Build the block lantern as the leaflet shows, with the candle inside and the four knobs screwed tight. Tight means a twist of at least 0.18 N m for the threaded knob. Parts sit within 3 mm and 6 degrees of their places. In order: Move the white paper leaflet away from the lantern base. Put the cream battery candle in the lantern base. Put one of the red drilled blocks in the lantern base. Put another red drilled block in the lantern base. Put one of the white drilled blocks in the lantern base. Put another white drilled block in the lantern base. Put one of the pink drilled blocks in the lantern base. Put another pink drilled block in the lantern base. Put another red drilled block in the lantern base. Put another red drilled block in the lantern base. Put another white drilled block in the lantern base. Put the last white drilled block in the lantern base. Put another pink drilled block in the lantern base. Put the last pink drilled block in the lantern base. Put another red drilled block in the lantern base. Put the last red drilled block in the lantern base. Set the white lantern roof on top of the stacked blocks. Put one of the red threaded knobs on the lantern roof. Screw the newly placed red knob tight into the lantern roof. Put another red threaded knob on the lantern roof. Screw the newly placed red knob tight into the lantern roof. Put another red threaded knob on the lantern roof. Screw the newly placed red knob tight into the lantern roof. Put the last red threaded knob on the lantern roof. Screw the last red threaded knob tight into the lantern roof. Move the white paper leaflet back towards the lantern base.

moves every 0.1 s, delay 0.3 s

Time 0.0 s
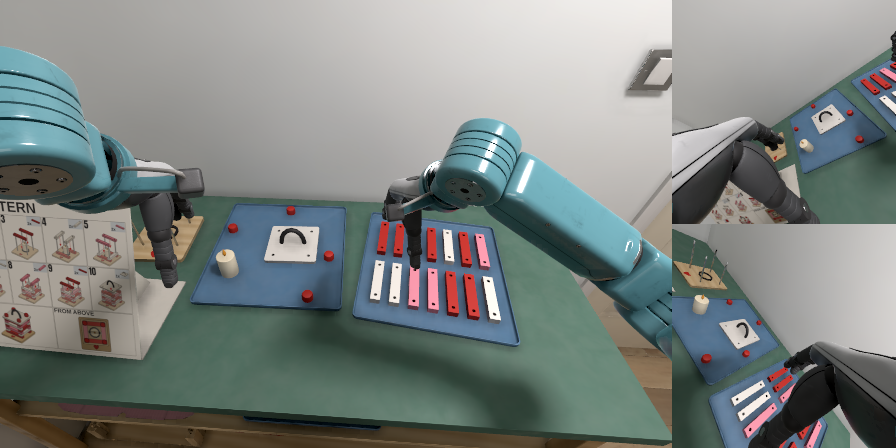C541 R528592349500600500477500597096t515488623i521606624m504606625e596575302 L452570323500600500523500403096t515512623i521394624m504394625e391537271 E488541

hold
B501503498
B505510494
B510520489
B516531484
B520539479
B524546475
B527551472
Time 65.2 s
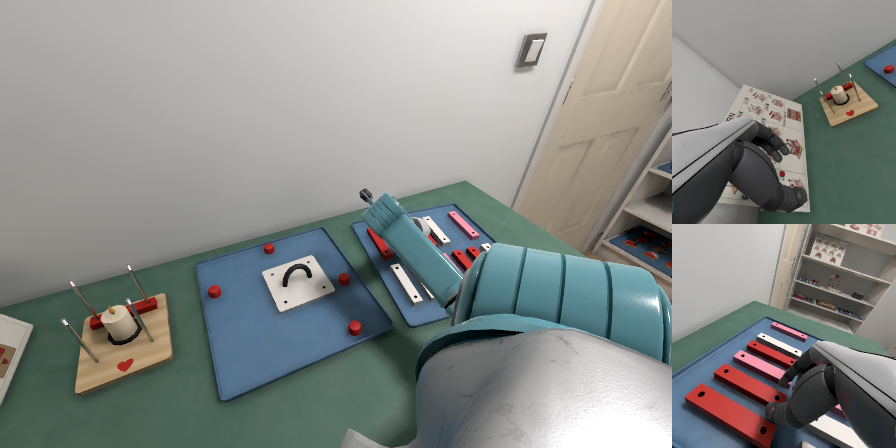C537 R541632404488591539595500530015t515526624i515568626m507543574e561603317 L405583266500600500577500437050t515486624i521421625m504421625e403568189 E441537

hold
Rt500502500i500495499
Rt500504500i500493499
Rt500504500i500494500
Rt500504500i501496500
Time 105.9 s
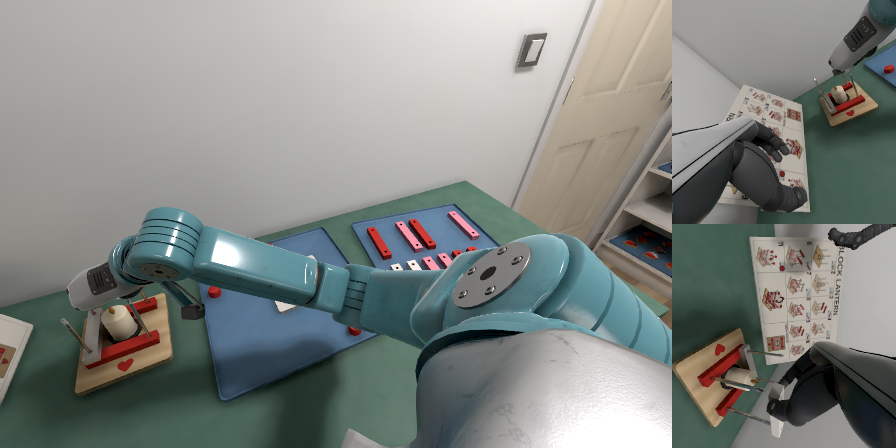C537 R415599337468572562411500454009t515529624i515562625m507545563e513595331 L406583266500600500577500437050t515486624i521421625m504421625e403568189 E441537

R500509499503500501500
R500508499
R500507500
hold
hold
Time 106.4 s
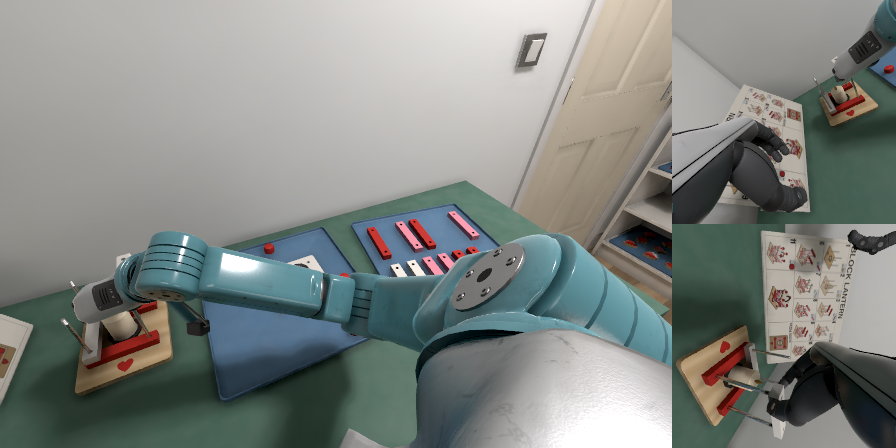C537 R415603337465566566412501453009t515529624i515562625m507545563e516598329 L406583266500600500577500437050t515486624i521421625m504421625e403568189 E441537

hold
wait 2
R499497500499501499500
R499495500497502499500
R499497500498502499500
R499502500
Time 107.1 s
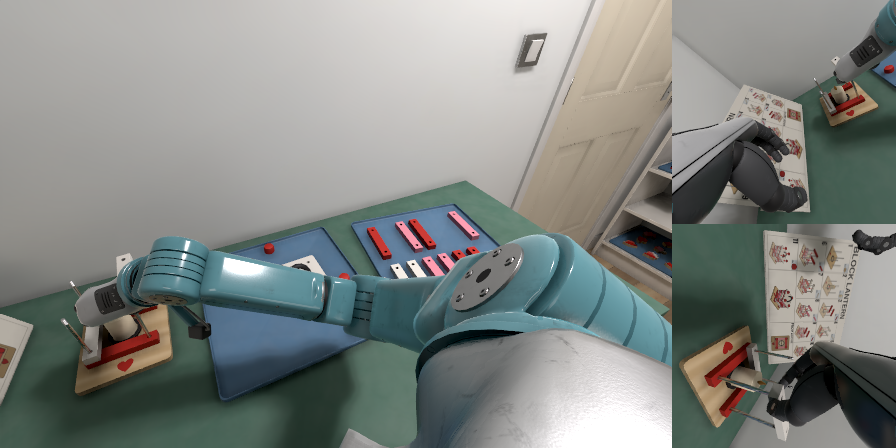C537 R415604337465566566412501453009t515529624i515562625m507545563e516598329 L406583266500600500577500437050t515486624i521421625m504421625e403568189 E441537

hold
hold
hold
hold
hold
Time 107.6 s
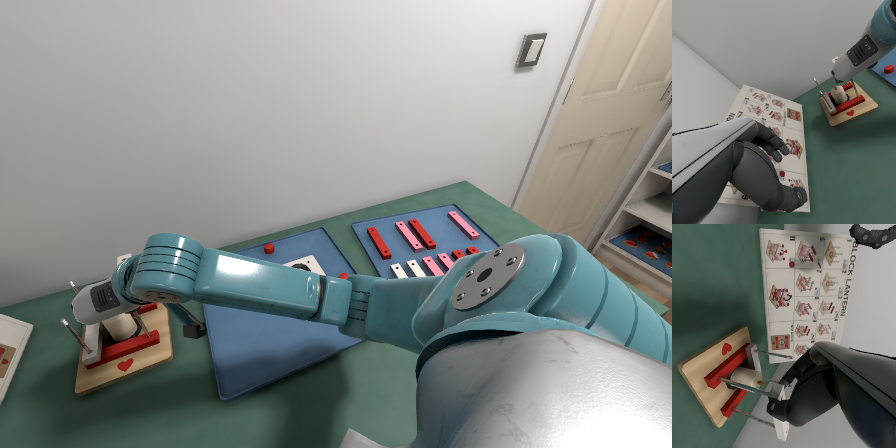C537 R414604336468568566411501455009t515529624i515562625m507545563e515598329 L406583266500600500577500437050t515486624i521421625m504421625e403568189 E441537

R499498501499501500500
R499497501498501499500
R499499500
R499503500
hold
R500502500t501507498i501495499
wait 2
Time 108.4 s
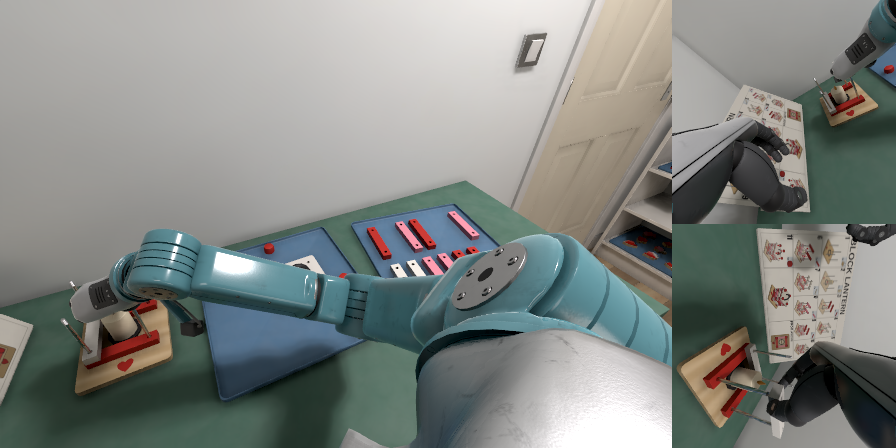C537 R414604337469569565410501456009t515529624i516562625m507545563e514598329 L405583266500600500577500437050t515486624i521421625m504421625e403568189 E441537

hold
R499505500t500506499i500496499m499500501
R499510500500501500500t500505499i500497499m499500502
R499514500
R499516500t501505499m500500502
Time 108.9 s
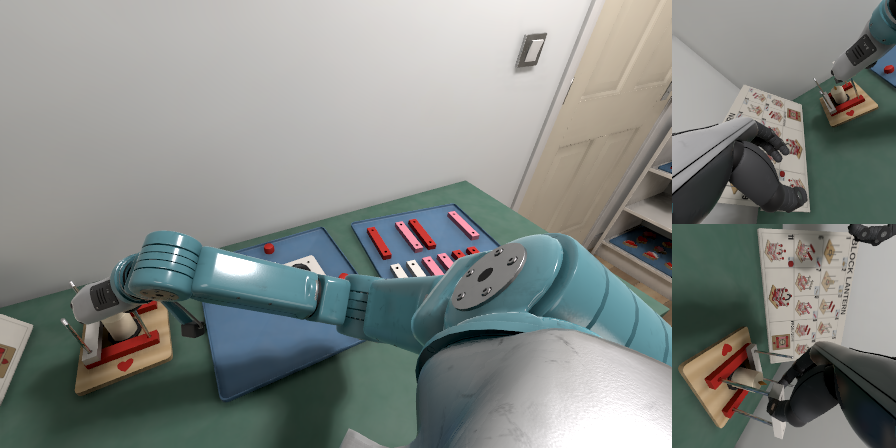C537 R414604337469569565410501456009t515529624i516562625m507545563e514598328 L405583266500600500577500437050t515486624i521421625m504421625e403568189 E441537

R499518500m500500502
R500517500t501504499i500497499
R500516500
R500516500t500502500i500497500m500500499
R500516500t500500502i500501502m500499508
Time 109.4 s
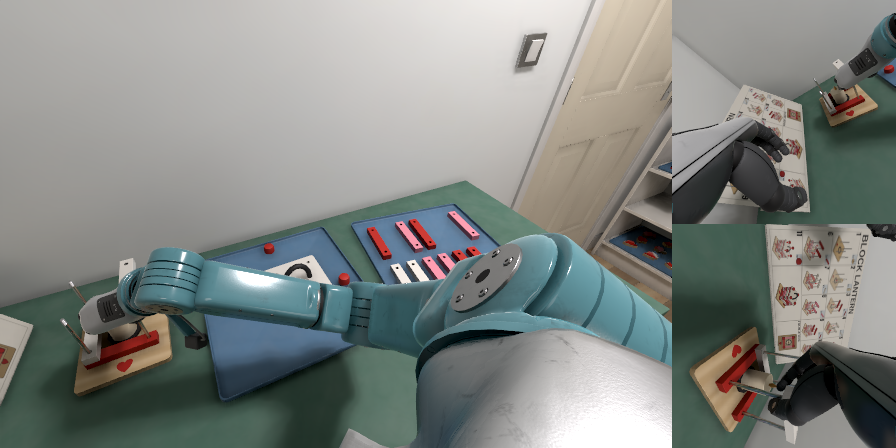C537 R414611337470570565410501457005t515533623i516560624m506544565e516600327 L406583266500600500577500437050t515486624i521421625m504421625e403568189 E441537

R500516500t500499501i500502501
R501517500t500499501i500502501
R501517500t500501500i499500500
R500511500t500501500i500499500
R500505500i500499500
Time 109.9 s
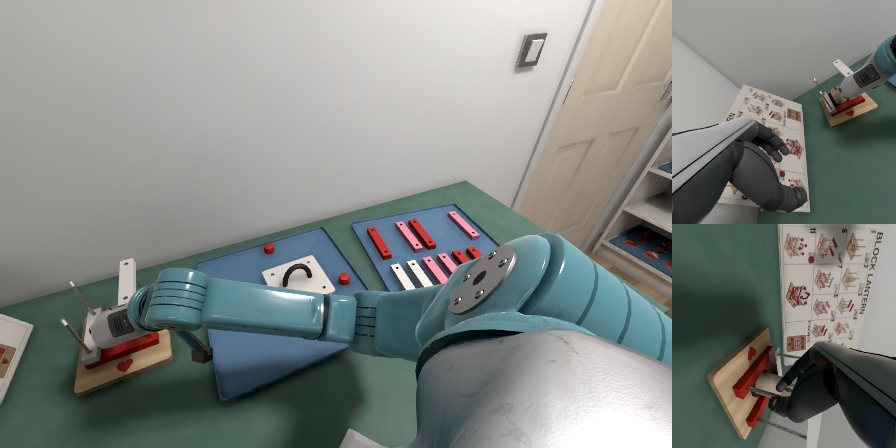C537 R414620337470569565410501457002t515534624i516559625m506543572e518602325 L406583266500600500577500437050t515486624i521421625m504421625e403568189 E441537

hold
hold
R501492500499500500500t500494500i499505500
R501485500497499499500t500491500i499509500
R501481500497499499500
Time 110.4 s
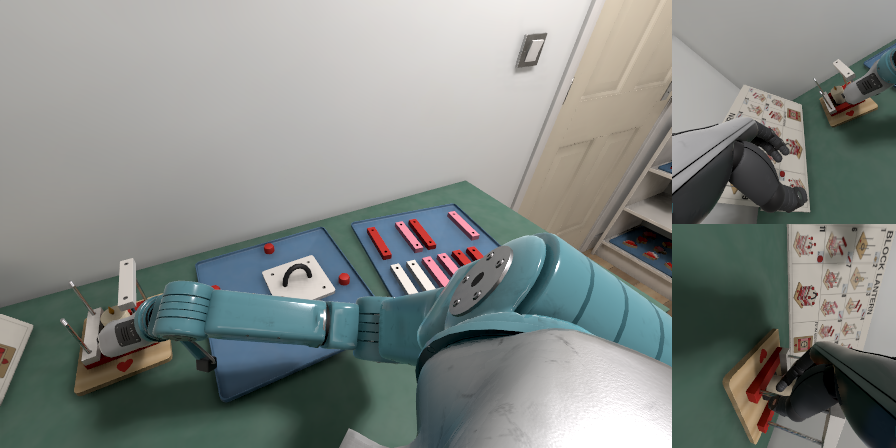C537 R414625337469569565410501457002t515534624i516559625m506543574e519603323 L406583266500600500577500437050t515486624i521421625m504421625e403568189 E441537

R501482500497499499500
R501482499497499498500
R501481500497499498500
R501480500497499499500
R502481501496499499500
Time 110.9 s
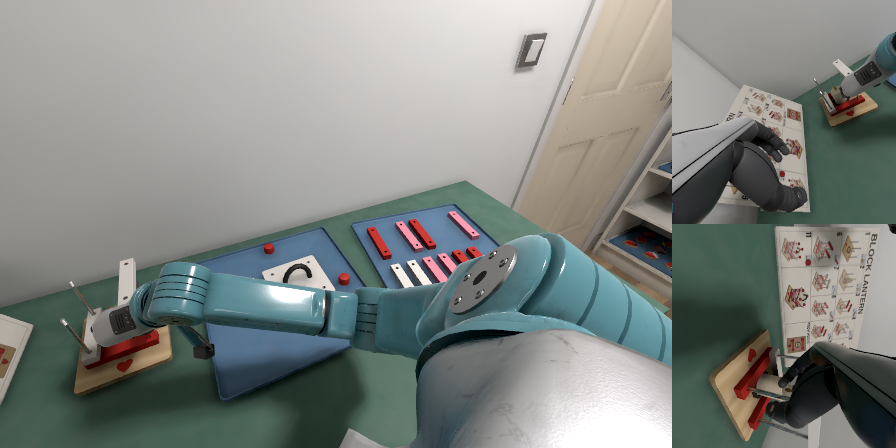C537 R415618337470572562410500456014t515526624i515568625m506543574e518601326 L406583266500600500577500437050t515486624i521421625m504421625e403568189 E441537

R501482500496499499500
R501485500497499499500
R501491500
hold
hold
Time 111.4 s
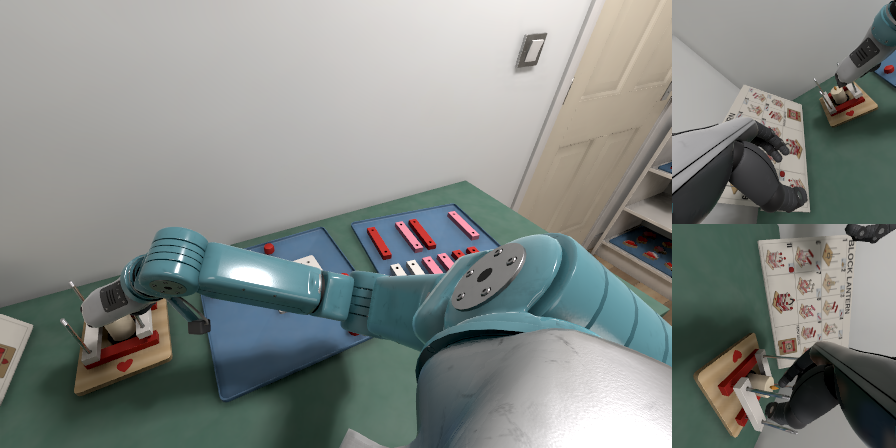C537 R415608336470577557411500454015t515526624i515568625m506543574e515597330 L406583266500600500577500437050t515486624i521421625m504421625e403568189 E441537

Rt500503500i500497500
Rt500505500i500495500
Rt500505500i500495500
Rt500505500i500495500
Rt500504500i501495500
Rt500502500i500498500
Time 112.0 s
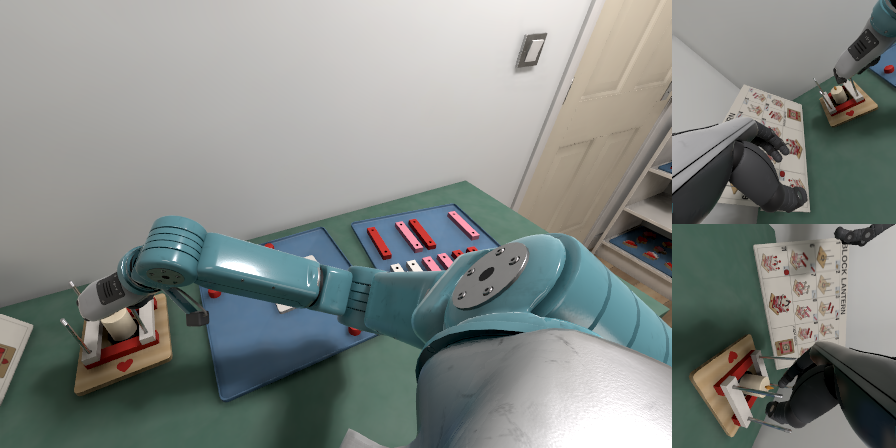C537 R416606336470578556412500453012t515528624i515566625m506543574e515596331 L406583266500600500577500437050t515486624i521421625m504421625e403568189 E441537

Rt500504499i501495499
Rt500501500i500499500
Rt500502499i500497499
Rt500505498i500494498m500500498
Rt500500501i500501500m500500501
Rm500500501
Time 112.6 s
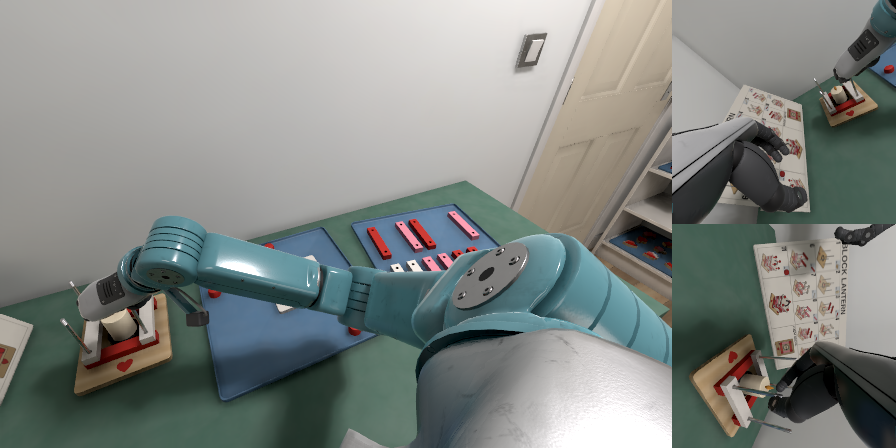C537 R416606336470578556412500453002t515534624i516559625m506543574e515596331 L406583266500600500577500437050t515486624i521421625m504421625e403568189 E441537

hold
Rt500499500
hold
hold
hold
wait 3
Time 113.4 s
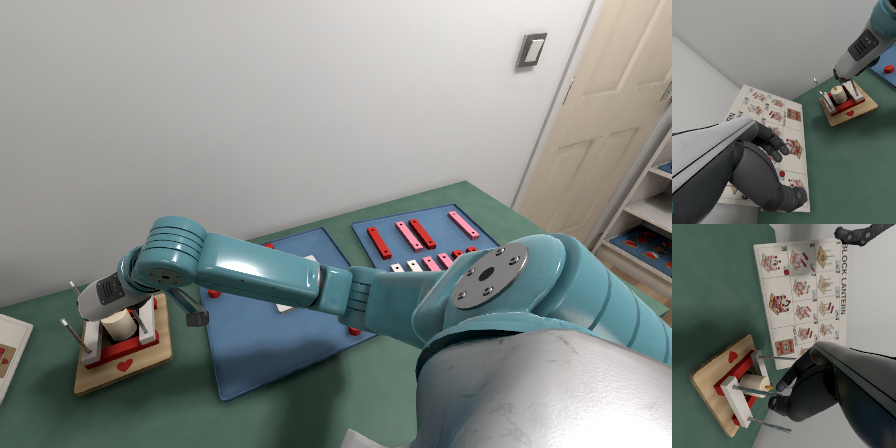C537 R416606336470578556412500453002t515534624i516559625m506543575e515596331 L406583266500600500577500437050t515486624i521421625m504421625e403568189 E441537

Rt500494500i499506500
Rt500491500i499509500
hold
hold
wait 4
R501495496
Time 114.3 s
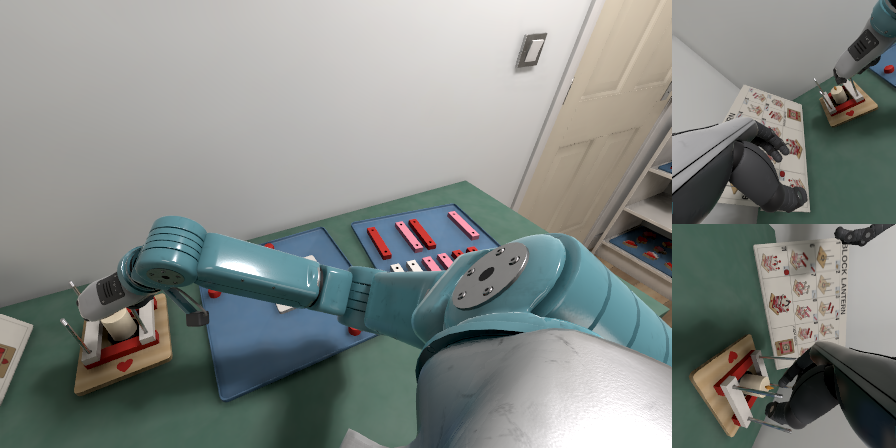C537 R416606336470578556412500453015t515525624i515568625m506543575e515596331 L406583266500600500577500437050t515486624i521421625m504421625e403568189 E441537

R505487490
R514483490499504500500
R526485498496511501500
R536492508493518502500
R542500518492522503500
R545505523491525503500
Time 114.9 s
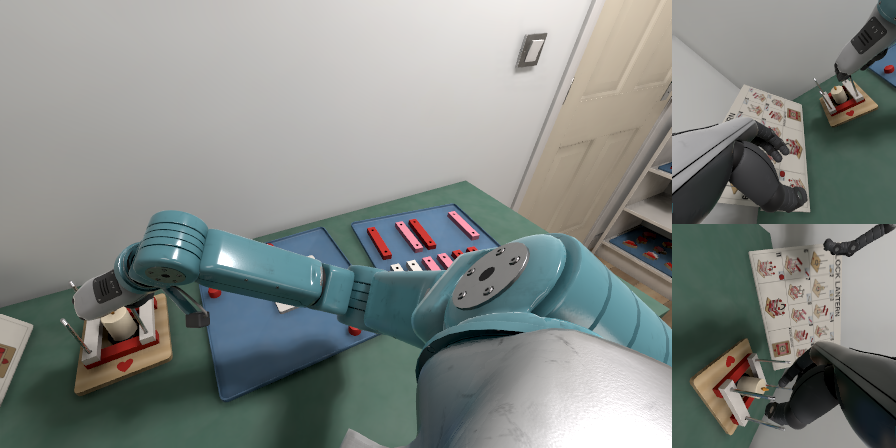C537 R419601333471578556411499455015t515525624i515568625m506543575e515596331 L406583266500600500577500437050t515486624i521421625m504421625e403568189 E441537

R546507525491526503500
R546507525491526503500
R546506525491526503500e530508490
R547506525491526503500
R547507525491526502500
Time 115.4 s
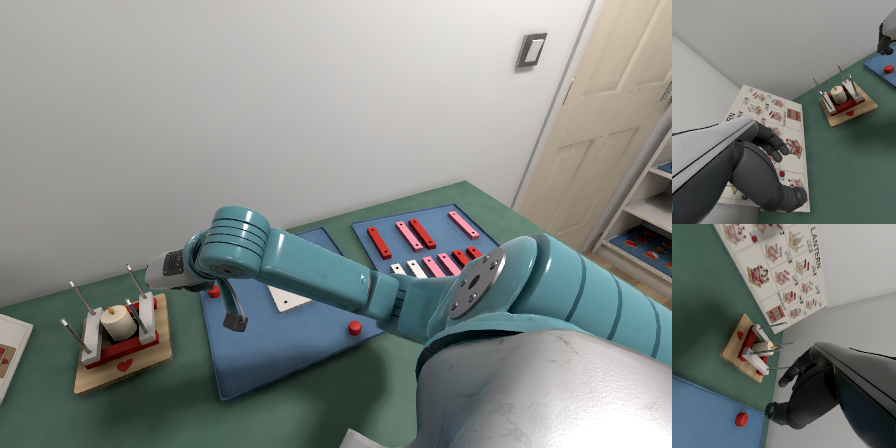C537 R443602343490586551401489499015t515525624i515568625m506543575e530600330 L406583266500600500577500437050t515486624i521421625m504421625e403568189 E441537

R547507526492526502500
R547507526492526503500
R547507526492526504500
R547507525493526505500
R548507525494525505500
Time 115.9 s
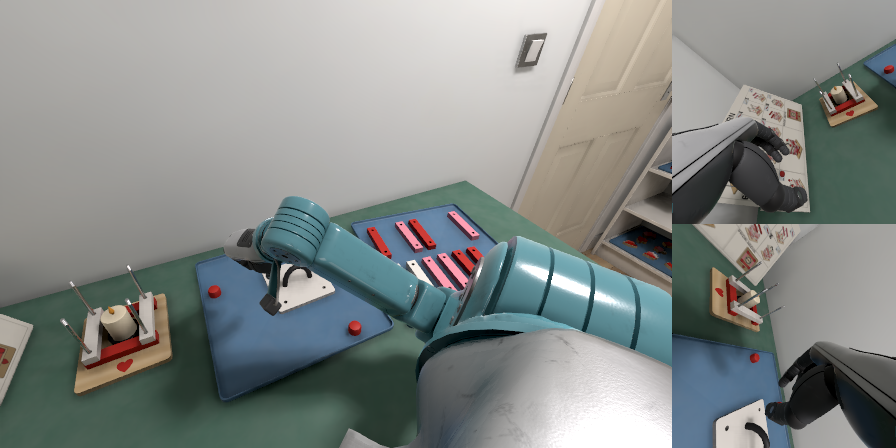C537 R466605355505592538410488541015t515525624i515568625m506543575e545603325 L405583266500600500577500437050t515486624i521421625m504421625e403568189 E441537

R548507525494525505500
R548508526495526506500
R548508526496526506500
R549508525497525507500
R549508525498525507500
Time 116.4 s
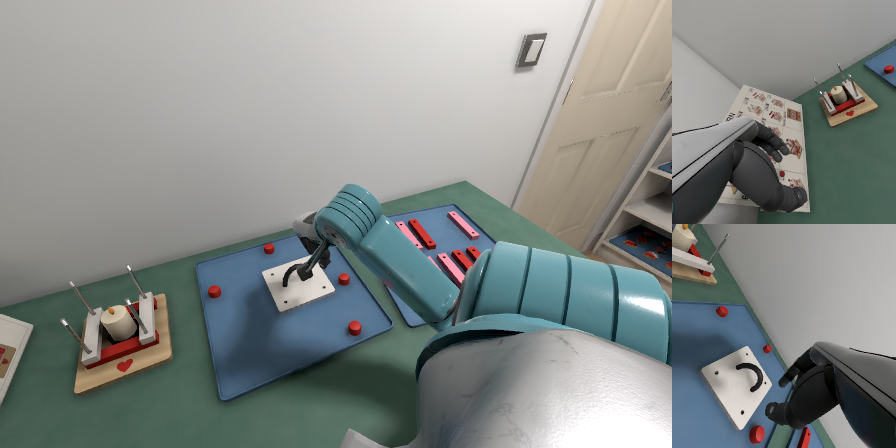C537 R493609369509597520443488581015t515525624i515568625m506543575e557605316 L405583266500600500577500437050t515486624i521421625m504421625e403568189 E441537

R549508524498525507500
R548508524499525507500
R548509524500525508500
R548509524501526508500
R549508524502526508500
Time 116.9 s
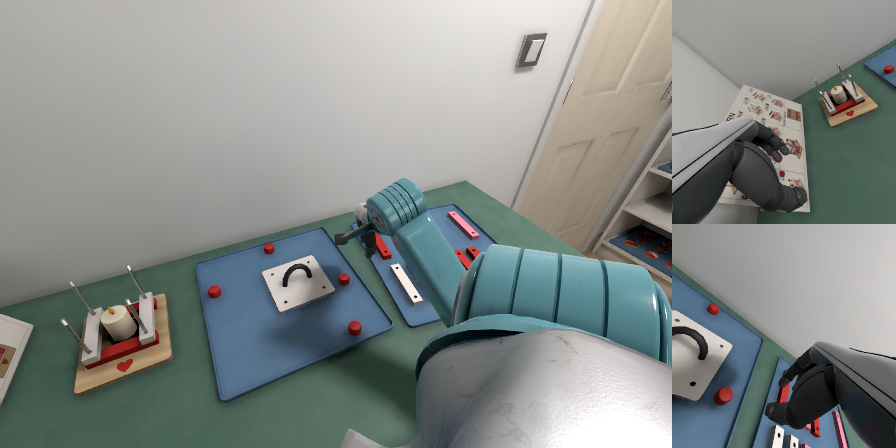C537 R516612381504599512482488598015t515525624i515568625m506543575e560608308 L405583266500600500577500437050t515486624i521421625m504421625e403568189 E441537

R548508523503525508500
R548509523504525508500
R548509523504526508500
R548509523504526508500
R548509523505525508500
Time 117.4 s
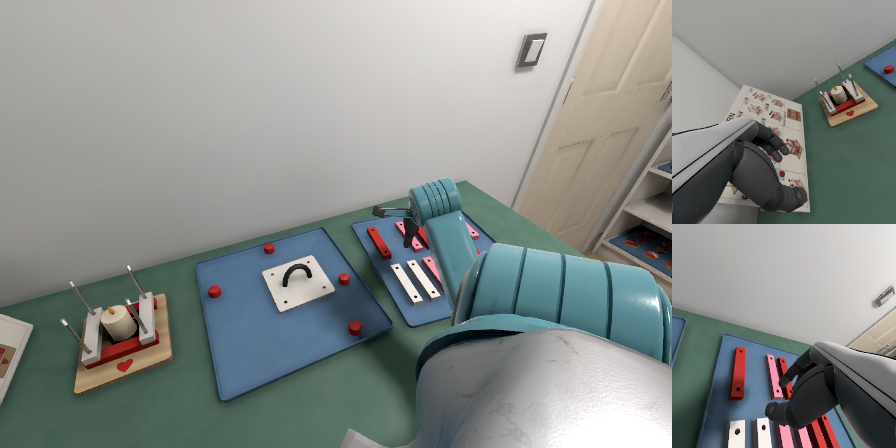C537 R544617395493599515534488593015t515525624i515568625m506543575e558610305 L405583266500600500577500437050t515486624i521421625m504421625e403568189 E441537

R547509523505525508500
R547508523505526508500e496492520
R547508523505526508500
R547508523505525508500
R541508520504522507500
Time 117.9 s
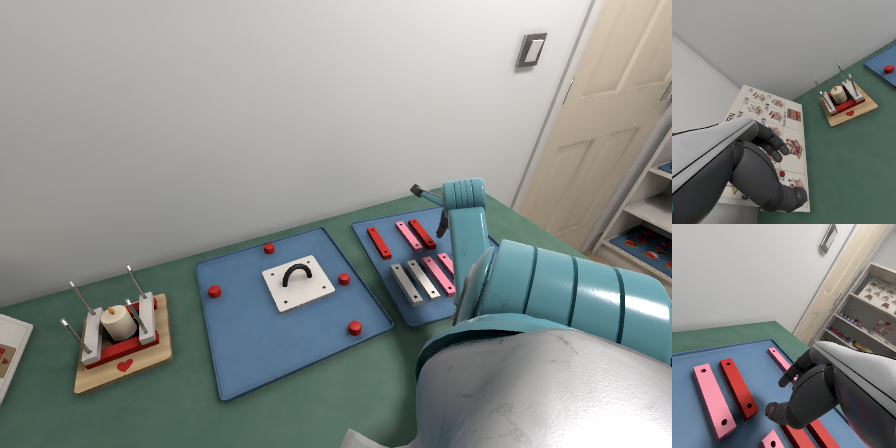C537 R569621408487595527574491567015t515525624i515568625m506543575e554609311 L405583266500600500577500437050t515486624i521421625m504421625e403568189 E441537

R531506516503518505500
R519504510502511503500
R508501505501505501500
hold
hold
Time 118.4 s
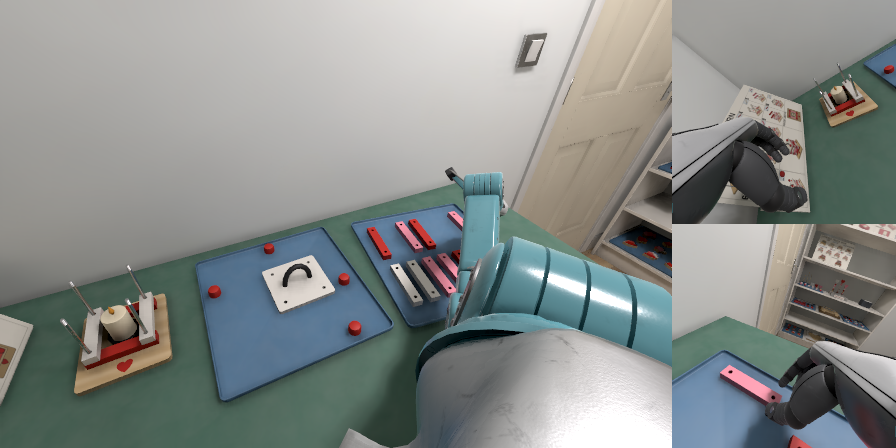C537 R590625419487592538594500533015t515525624i515568625m506543575e553602323 L405583266500600500577500437050t515486624i521421625m504421625e403568189 E441537

hold
hold
R500508502
R501515503
R501517502
R501515501
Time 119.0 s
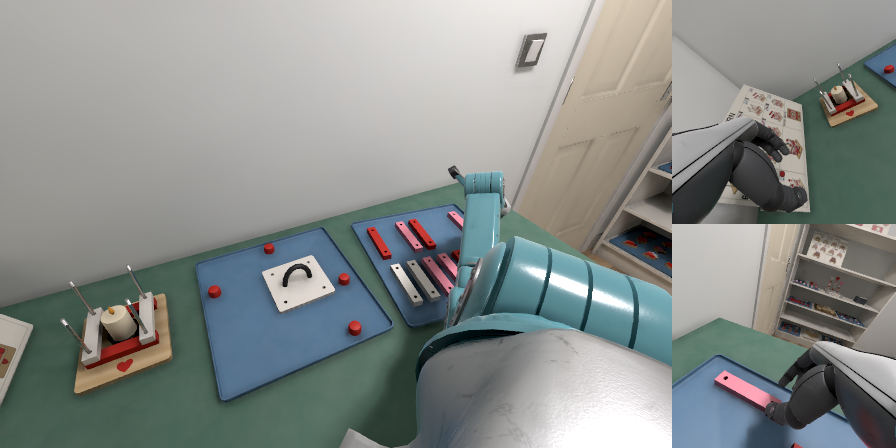C537 R591625419488591539595500531015t515525624i515568625m506543575e553601325 L405583266500600500577500437050t515486624i521421625m504421625e403568189 E441537

R500514500
R500512500
R500506500
R500502500
hold
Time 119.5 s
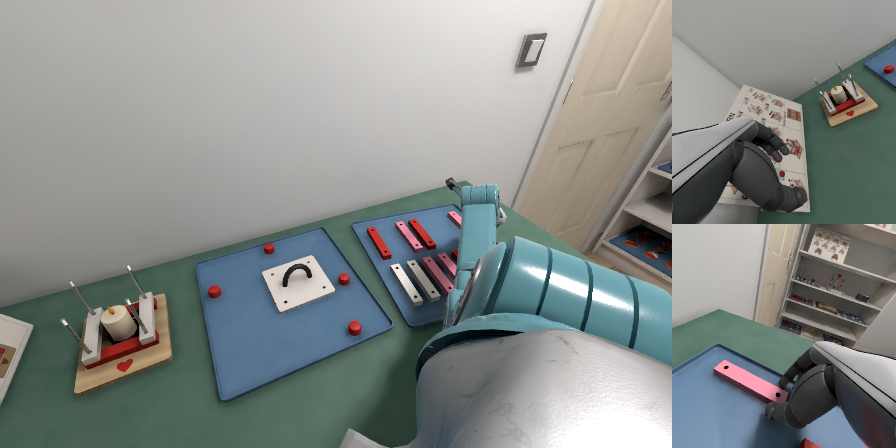C537 R591633420488591539595500531015t515525624i515568625m506543575e553601324 L405583266500600500577500437050t515486624i521421625m504421625e403568189 E441537

Rt500503500i500498500
Rt500505500i500496500
Rt500505500
Rt500505500i500496500
Rt500504500i500496500
Rt500502499i500497499
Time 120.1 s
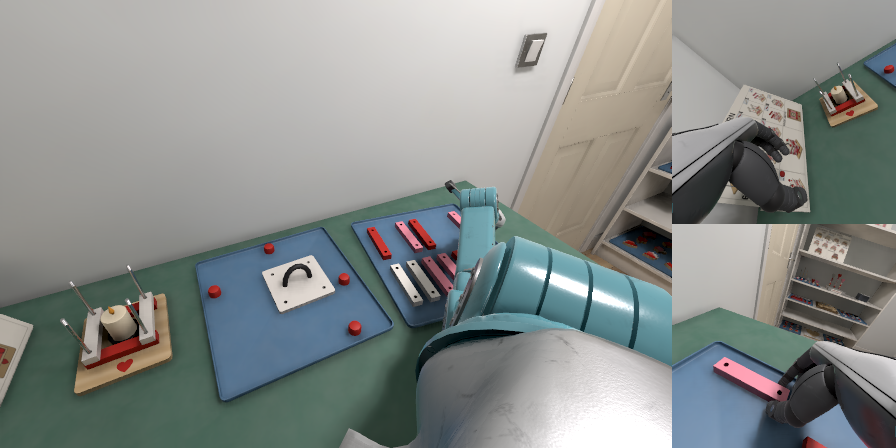C537 R591634420488591539595500531013t515527624i515567625m506543575e553601324 L405583266500600500577500437050t515486624i521421625m504421625e403568189 E441537

Rt500508498i501492498m500500497
Rt501513496i502487496
Rt501515495i502486495m500500497
Rt501516495i502485495m500500497
Rm500500497
Rm500500497
Rm500500497
hold
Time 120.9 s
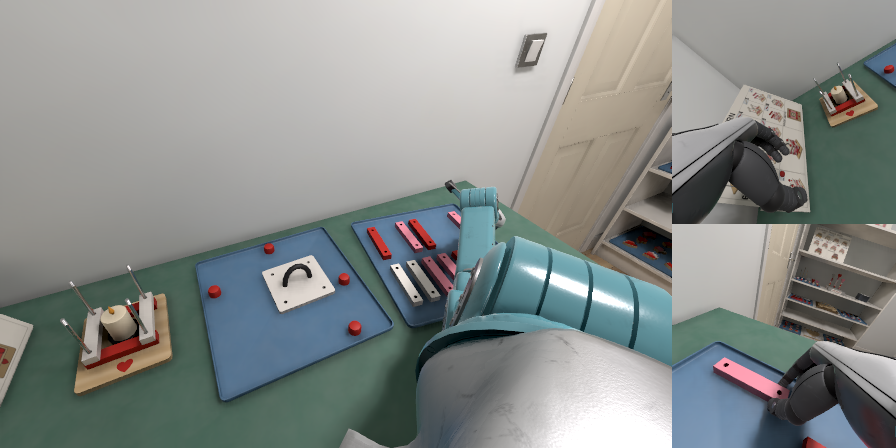C537 R591634420488591539595500531007t515531624i515563625m506544571e553601324 L405583266500600500577500437050t515486624i521421625m504421625e403568189 E441537

Rm500500497
hold
Rm500500497
R500498500
R500487500
R496475499t502515495m500501498
R482471496500495501500
R467474494500490501500e496508492
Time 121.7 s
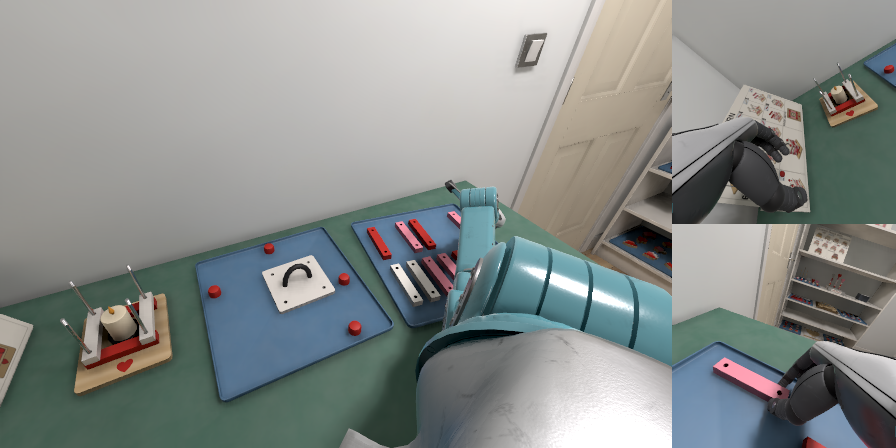C537 R591634420488591539595500531007t515531624i515563625m507544564e553601324 L405583266500600500577500437050t515486624i521421625m504421625e403568189 E441537

R456480491501487501500e493511488
R450484490501486501500e489511487
R447485490500485501500e488509489
R447486490500485500500
R447486490500485501500
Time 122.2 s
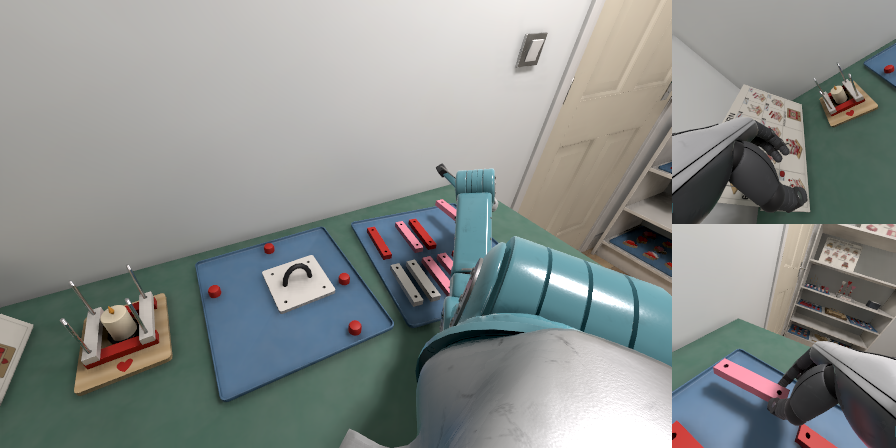C537 R579621418483591538591500542007t515532624i515563625m507545563e551604322 L406583266500600499577500437050t515486624i521421625m504421625e403568189 E441537

R447486490500485501500
R447486489500484501500
R447486489500485501500
R447487489500485501500
R448488489500485501500e491501501
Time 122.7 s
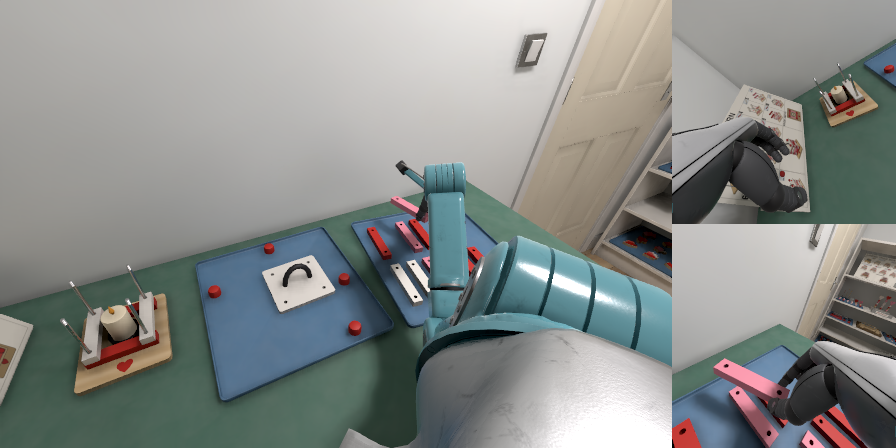C537 R551613412473591533577500564007t515532624i515563625m507545563e544608317 L406583266500600499577500437050t515486624i521421625m504421625e403568189 E441537

R448488488500484501500
R448488487500484502500
R447489486500484502500
R447491485500485501500
R448492484500485501500
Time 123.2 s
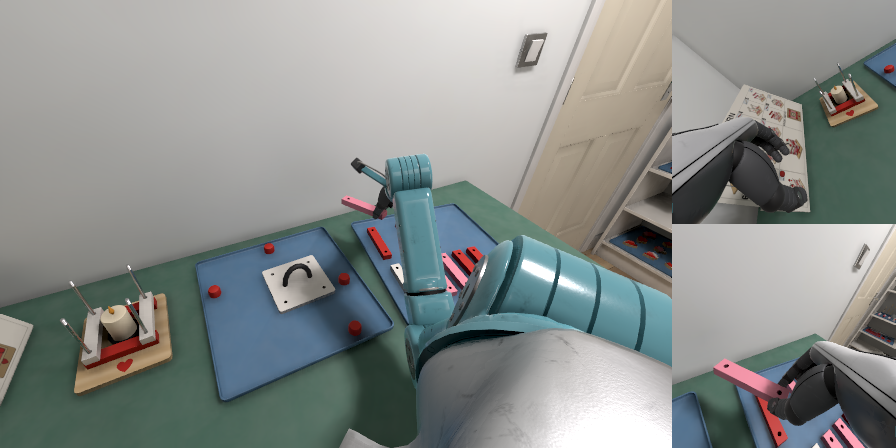C537 R523606405465590524556500583007t515532624i515563625m507545563e538609317 L406583266500600499577500437050t515486624i521421625m504421625e403568189 E441537

R448492484500485501500
R449493483500484501500
R449494482500484501500
R448494482500484502500
R448495481500485501500
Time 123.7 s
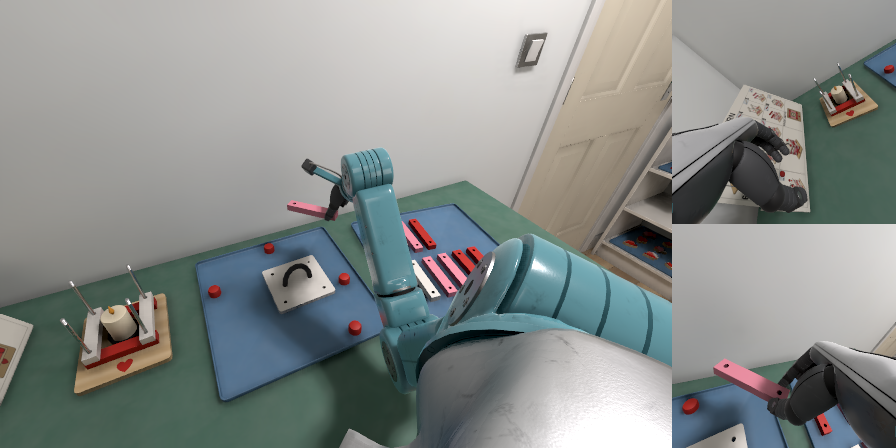C537 R498602397458590515534500594007t515532624i515563625m507545563e530608318 L406583266500600500577500437050t515486624i521421625m504421625e403568189 E441537

R449497480500485501500
R449498479500485501500e483496501
R449497479500484502500
R450498479500484502500
R449498479500485501500
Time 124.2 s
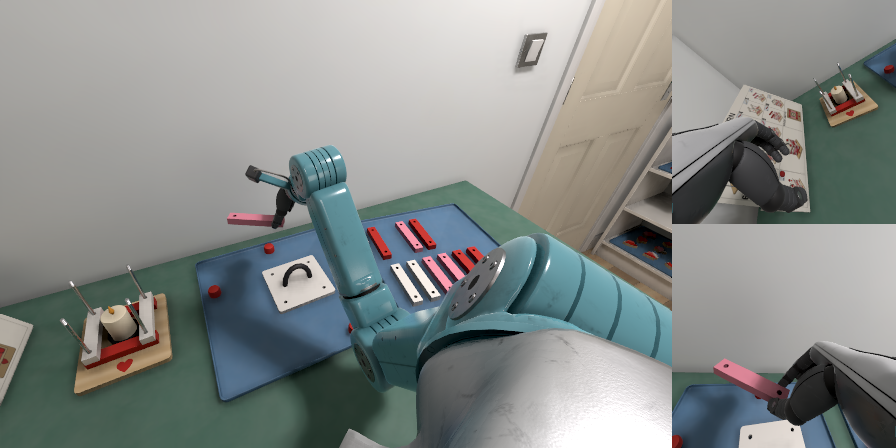C537 R467599385455589501503500600007t515532624i515563625m507545563e520607318 L406583266500600500577500437050t515486624i521421625m504421625e403568189 E441537

R449498479500485501500
R449498478500485501500
R449498478500485501500e482488504
R451499480500487501500e486487508
R455500483499490502500e484488505
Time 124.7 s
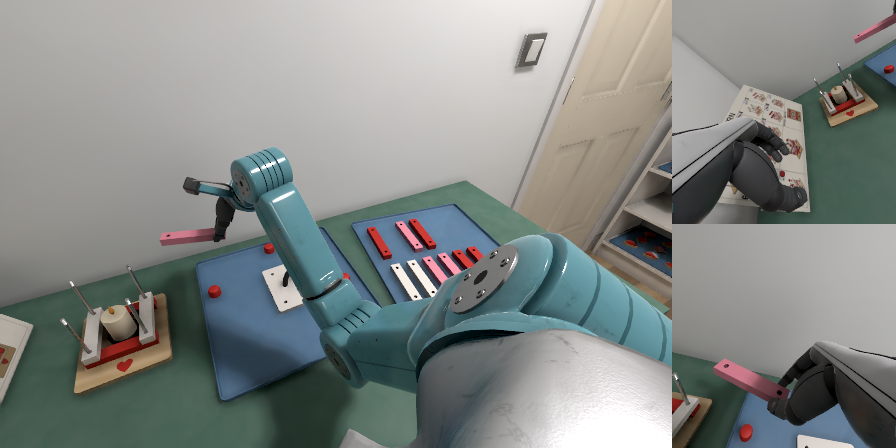C537 R440598373455589488475500597007t515532624i515563625m507545563e509603318 L406583266500600500577500437050t515486624i521421625m504421625e403568189 E441537

R458502485499493502500e485488505
R461503486500496501500e486488504
R468503489e489489504
R475503492e492491504
R486502496e496495503
